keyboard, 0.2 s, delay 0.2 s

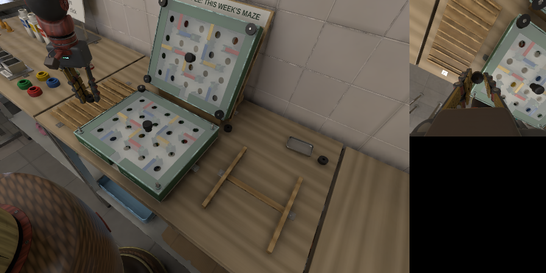R -362 462 563, -1 100 1, 100 1 -4, 29. Base. Camera 1453, 4 76 65, 100 -5 0

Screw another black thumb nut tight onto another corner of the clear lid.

> a6 f7 s29 x6
